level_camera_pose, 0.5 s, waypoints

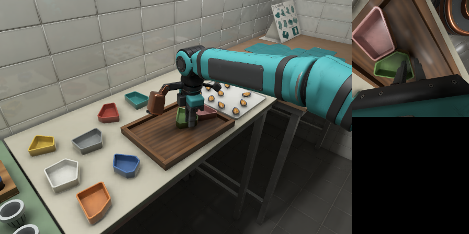R 52 500 700, 0 100 0, 32 0 -95, 20. Camera 539, 0 57 82, 100 0 0
R513625425500600500532500405020

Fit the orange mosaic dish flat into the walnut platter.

R512618424500600500532500405020
